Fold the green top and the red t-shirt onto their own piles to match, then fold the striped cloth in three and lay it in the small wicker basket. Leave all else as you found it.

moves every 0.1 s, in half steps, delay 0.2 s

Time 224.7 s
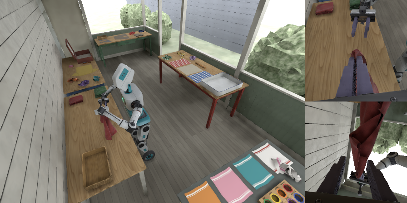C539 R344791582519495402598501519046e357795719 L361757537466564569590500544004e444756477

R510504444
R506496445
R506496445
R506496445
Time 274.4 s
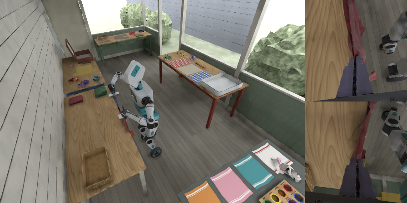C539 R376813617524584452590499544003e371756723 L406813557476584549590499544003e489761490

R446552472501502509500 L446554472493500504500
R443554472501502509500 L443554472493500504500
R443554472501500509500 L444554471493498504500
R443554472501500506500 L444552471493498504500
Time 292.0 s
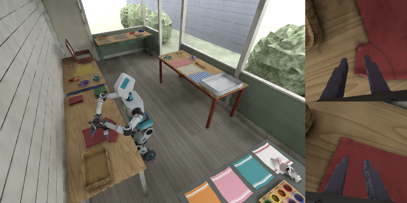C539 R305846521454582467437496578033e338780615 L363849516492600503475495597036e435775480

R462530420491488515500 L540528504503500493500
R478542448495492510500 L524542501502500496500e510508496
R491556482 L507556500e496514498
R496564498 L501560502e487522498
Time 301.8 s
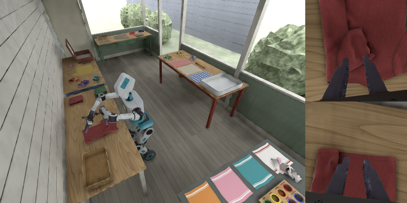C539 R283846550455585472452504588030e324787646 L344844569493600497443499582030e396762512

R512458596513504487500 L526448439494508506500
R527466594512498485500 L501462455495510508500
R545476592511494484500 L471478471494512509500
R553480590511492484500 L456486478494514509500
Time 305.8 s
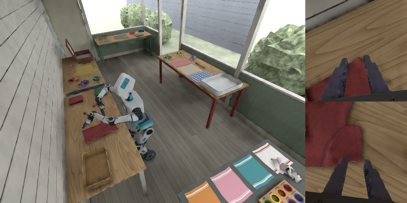C539 R319854620503600494434507575034e332791698 L265852566432572488489506599034e378801540

R500556500 L497560499
R500534500 L498538501
R500512500
hold
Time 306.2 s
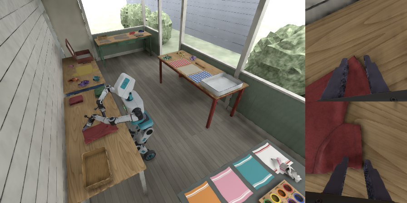C539 R320867620503600494434506575034e332796697 L263866567430571488489507599034e378808546

hold
L498500501502512496500
R500500500 L498502504505520492500
R500508500 L497506499503516493500
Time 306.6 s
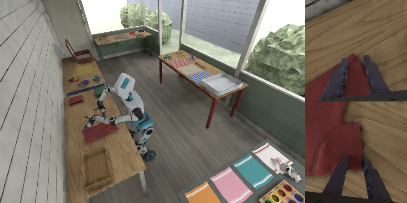C539 R320868620503600494434506575034e332796698 L263867567430571489491507599034e378808545

R500516500 L498512501
R500518500 L499516503
R500516500500500500496 L501514502500498500494
R502510499 L499508498
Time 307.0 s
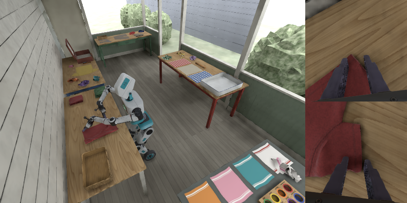C539 R320870620503600494434507575034e332797697 L262868568432573497500505600034e378809545

R502504496499500498490 L500506496500500500488
R504506495 L499506494
R506506494499500498484 L500506493500500500483
R507504493 L499506491
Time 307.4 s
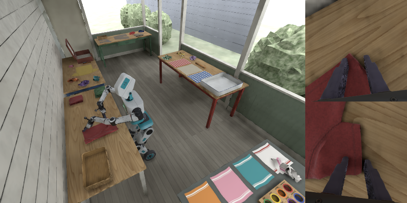C539 R320871620503600494434506575035e332797697 L262869568432573496500505600034e378809545

R506504494500500500491 L501506490500498500477
R504504495500500500491 L501506490
R503504498502500499497 L501506497501500497490
R503504498 L501506497501500497494
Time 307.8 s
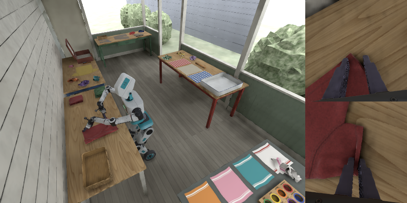C539 R321871618503600494434507575011e332798697 L262869566431572496500505600020e378809544

R503506498 L500506496502500499495
R505506497
R505506497 L501506494
R503506498 L501506494499500498500
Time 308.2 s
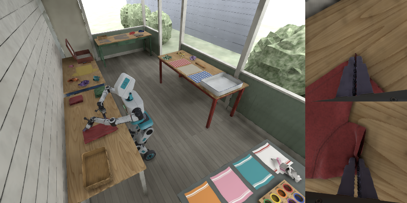C539 R321871618503600494434506575007e331798696 L262869565431573496500505600003e378809543

hold
hold
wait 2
R503486498499504498500 L501500494502496499500
R506468494498508497500e499482503 L500496493506494499500
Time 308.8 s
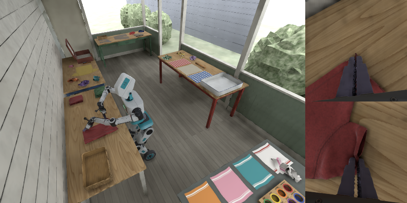C539 R322871617503600494434506575007e331798695 L262869565431573497500505600003e378809543

R507458489498508497495 L502490492506492499500
R508456483499508498500 L504486491504492500500
R511458479499510498500 L504484491504494500500
R513460476498510497500 L505486490507494500500
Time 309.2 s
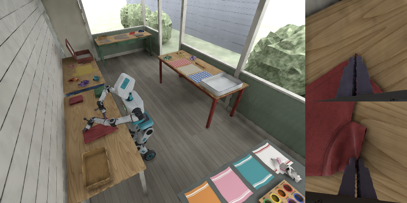C539 R323864616504600493438508578004e331794695 L262868564432573496496501600003e379809541

R517464471498508497500 L507488489507494500500
R520466464499508498500 L508488486506492499500
R523470460499508498500 L507488484506492499500
R524472459498510497500 L507490484506494501500
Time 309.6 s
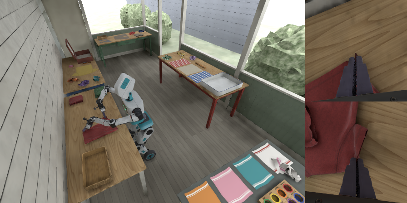C539 R326856610505599491444510582003e328791690 L264865561432573496491497600003e379808536

R525476457496510498500 L509492480506494501500e506488471
R526482454496508498500 L509492480506494499500e507492477
R526486451498508497500 L509492480506494499500e509494476
R528490450498510497500 L510498482506494499500
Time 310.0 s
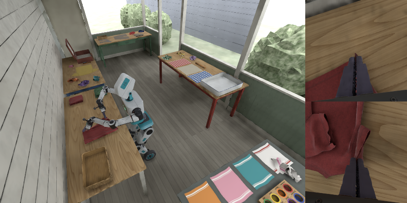C539 R331851602506599490449512585003e326789684 L265863558432573496487493599003e380806532

R528496450496510498500 L511498479507492500500
R528500450496508498500 L510496482507492500500
R528504450498508497500 L509500480504494500500
R527510453498508497500e496494455 L509502480504494500500
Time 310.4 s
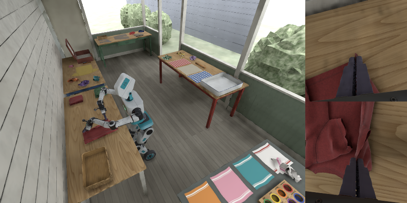C539 R337848590507599487456515588003e324788672 L268862553433574496481487597003e382806526

R525516457497508499500e497500457 L509504480507494500500
R523518458497510499500e498506462 L509504485507494500500
R523522460498510497500 L508506483506492499500
R520528464498508497500 L508508486506492499500
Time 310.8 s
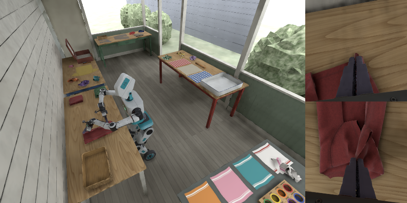C539 R342850581508599486461516590003e323788664 L269862550433574496477484596003e383806522

R518530468496508498500 L506508487506494501500
R517532473496510498500 L507508489506494501500
R512536478498510497500 L505510490504494500500
R510540482499508498500 L503512493506494499500
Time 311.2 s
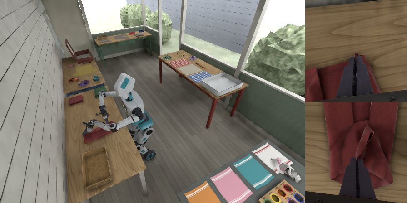C539 R347856573509598484467518593003e323791656 L271863547433574496472479594003e385807519

R507542489497508499500 L501512494507492500500
R503538493497508499500 L502512496506492501500
R501524497499506498500
hold
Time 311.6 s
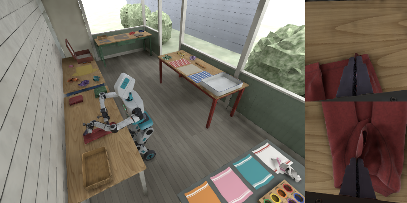C539 R349866569509598482474520595003e323796653 L272866545433574496466475591003e386809518

hold
hold
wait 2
L501500494
L504500491
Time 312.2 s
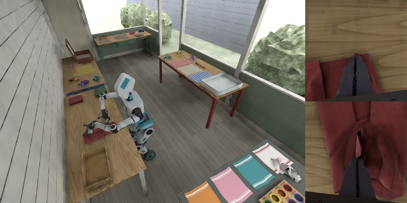C539 R349867568509598481476520595003e323797653 L272866545433574496466474590003e386810518

L504500491502500499500
hold
L500502500
hold
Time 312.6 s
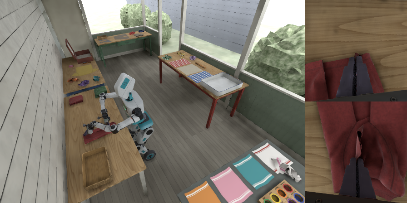C539 R349867568509598481476520595003e323797653 L273866543434575496466474590003e387810517

hold
hold
R500500500506500501510 L500500500494500499505
R500500500510500505500 L500500500490500495509
R500500500511500507500 L500500500489500493500
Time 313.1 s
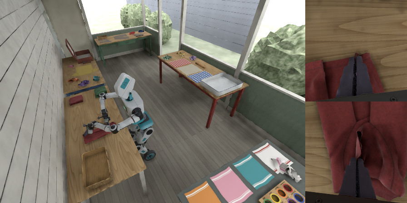C539 R349867568509598482476520595003e323797653 L273867543434575496465474590003e387810517

R500500500511500507515 L498500501490500495506
R500498500513500506500 L500502500488500496500
R502498499513500506507 L501502502488500496506
R502498499513500506500 L500502500489500493500
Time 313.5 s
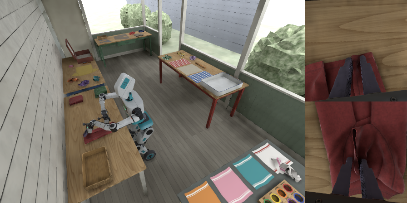C539 R349867568504599491475510596018e324795647 L272867543437577490465483592018e384808521

R500498500511500507500 L498500501490500495500
R501500494 L503500493493500497500
R507502489503500501500 L506502487
R509502485 L508502483
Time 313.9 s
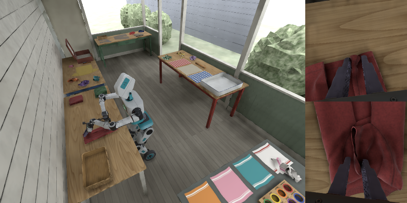C539 R349867568500600500475500597025e325792639 L273867543440578483464492593024e382807526

R508500483 L508502486
R508500486 L508500486
R508502486 L508502486
R507502484 L507502484
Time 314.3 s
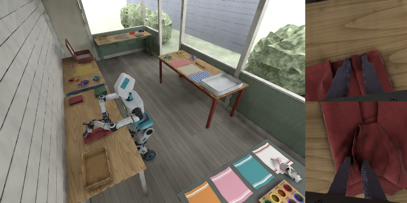C539 R351867565500600500475500597025e326792636 L274867540440578483464493593024e383807523

R507496484500500500503 L507498484500500500503
R504478491 L505478492
R502458496498500501505 L501456497500500500506e499468491
R502446499 L500446500e497466495
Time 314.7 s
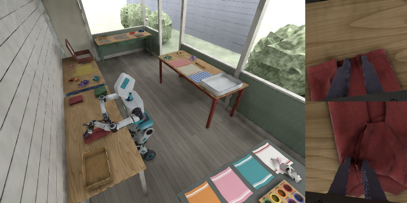C539 R352866562500600501475499597025e328793632 L276867537440578483464493593024e385807519

R499448503500500500521 L507446496499502498500e501474490
R497462511500496500500 L534452484499510494500e520476460
R495478519499492503516 L563458468498522489500e539472427
R495484522499492503500e495488522 L576462460498526485500
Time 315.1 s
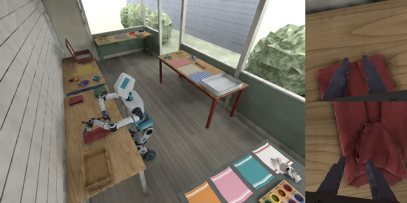C539 R352856562500600500475500597046e328787633 L277855536440579484466493594030e385801517

R496484524499490503516 L581462460499528484503
R494482525499490503500 L579458461499528484500
R496486524499492503515 L581464460498528485504
R493484523499492503500 L580462458498528485500
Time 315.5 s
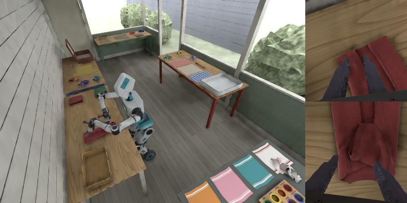C539 R351852567497600499468500595078e327784637 L293846528446584494484497599030e396795501

R496482524499490503516 L583460459498528482505
R496484524501490502500 L581460460498528482500
R493484523501492502516 L581462460497528483500
R495484522499492503500 L582462457498526485500
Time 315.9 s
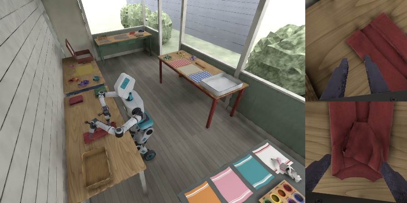C539 R350848572496600498462501592109e325782643 L311838519455589502504500600035e408791490

R495484522499492503500 L575462461498526485500
R498490515499494503500 L548478475500516488500
R499498506500498500500
L502502499
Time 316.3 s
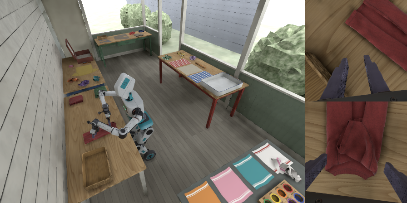C539 R349845577493600497456500590125e325780649 L327829510466594509523500597035e419787483

hold
R503506501502500499493
R513534499503500493500
R522566498506500487487
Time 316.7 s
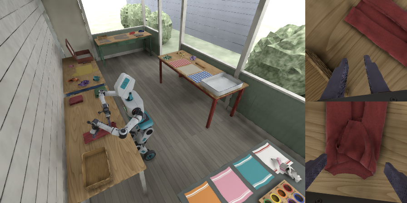C539 R349845577494600497456500590125e325780649 L328830510467594509524499597035e419787483

R527580498508500483500
R527576498508500486500
R518554498504500491500
R506534499
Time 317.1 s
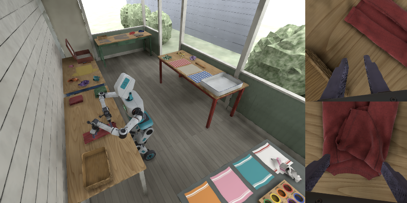C539 R355861577505600503456500590112e324790645 L328830510467594509523499597035e419787483

R500524500
R500522500
R498522501
R500520500
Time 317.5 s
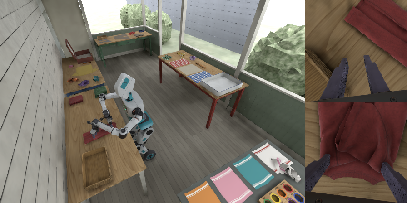C539 R356867577507600503456500590112e324794644 L328830510467594509523499597035e419787483

R500512500
R500504500
hold
hold
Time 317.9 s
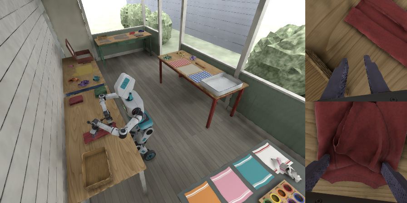C539 R355870577506600503456500590112e324796644 L328830510467594509523499597035e419787483

hold
R500504500
R502506499
R508504502
R518504506
R524504509
R526502508
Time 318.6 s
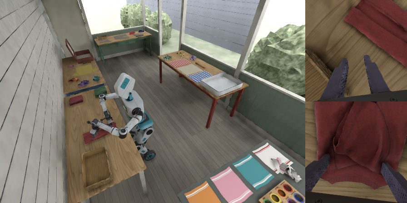C539 R356870577506600503456500590112e324796644 L328830510467594509523499597035e419787483

R526502508502502499500
R526504508e500492496
R526504508e501494494
R524502509
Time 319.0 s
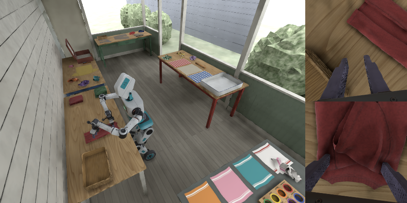C539 R361870578506600503457500590112e324795643 L328830510467594509523499597035e419787483

R526502508499502498500
R526504508
R526504508
R526502508
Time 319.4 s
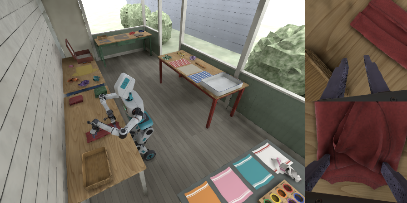C539 R366870580506600503457500591112e325795642 L328830510467594509523499597035e419787483

R526502508
R526504508
R526504508502502499500
R526502508
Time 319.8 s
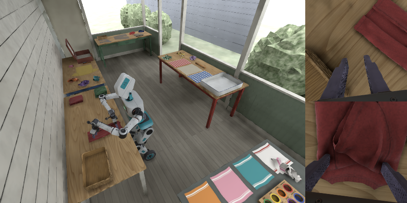C539 R370870581506600503458500591112e325795641 L328830510467594509523499597035e419787483

R526502508
R523502507499500498500
R515504505
hold
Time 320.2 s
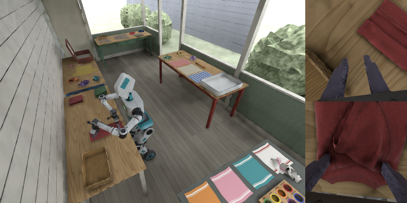C539 R375870582506600503458499591112e325795639 L328830510467594509523499597035e419787483

hold
hold
R504480502
R504456502
R502446499
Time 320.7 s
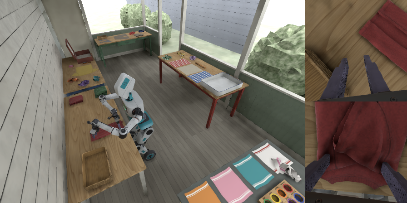C539 R377870583506600503458500591112e325795639 L328830510467594509523499597035e419787483

R496448498500504500493 L501500502500502500500
R474458500498514497500 L499502506500510500500
R453468503494524494486 L497506511500516500500
R442474505491530494500 L496508517500520500500
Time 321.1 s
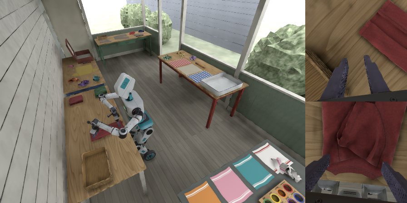C539 R377859583506600502460501592110e325789642 L328830510467594509525499597035e419788484

R441476503491530494492 L497506518501520502500
R442476501493530493500 L498506515501520502500
R442476501493530493493 L498506513500520500500
R440476502492530495500 L498506515500520500500
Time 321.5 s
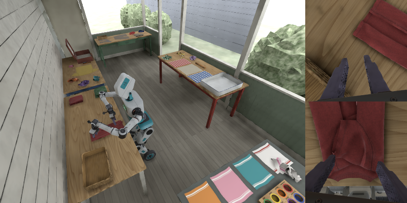C539 R366854584511599495479507597090e323789653 L327831513468594514537499593035e418789484

R441476503492530495492 L498506515501518502500e498502501
R440474502491530494500 L498508515501518502500e497498502
R440476502491530494493e505496546 L498506513500520500500
R440476502494530494500e505490539 L498506515500520500500
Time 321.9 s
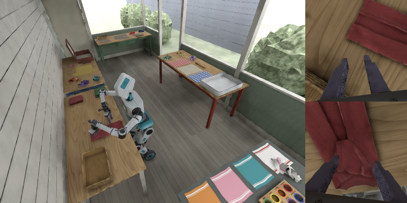C539 R353848584514598487502513599075e323789665 L327832517470594518550499586035e416790485

R440474502494530494493 L498508515500520500500
R440474502491530494500 L499508514500520500500
R441476499491530494496 L498506515501518502500
R447488490495530491500 L495508515501518502500
